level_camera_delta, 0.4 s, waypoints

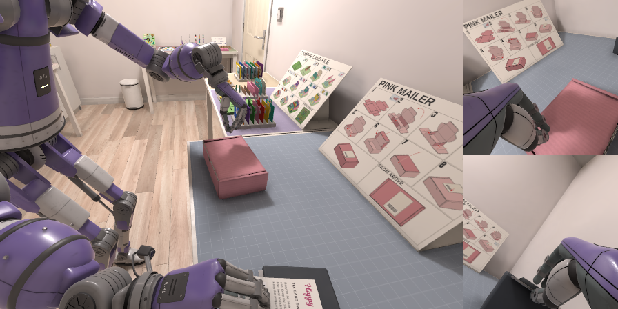R 44 349 140, 86 50 -4, 50 -87 -2, 8, tips 15 35 125, 21 58 126, 4 59 125, -13 60 121. L 2 311 606, -15 96 -24, -98 -12 14, 0, tips 15 -42 123, 21 -51 125, 4 -49 125, -13 -51 122. Base. Camera 1214, 2 56 83, 100 -3 0

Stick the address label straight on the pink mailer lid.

R500500500500500500492t500507500i500493500m500493500r500492500 Lt500497499i499503499m500500500r500500500 B500500500
